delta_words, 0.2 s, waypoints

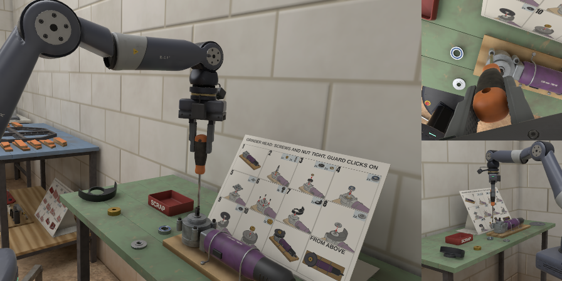R -15 158 793, 1 100 0, 97 -1 -23, 31. Camera 411, 1 17 98, 100 -6 0

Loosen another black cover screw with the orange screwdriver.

R down 8 cw 4 close 30
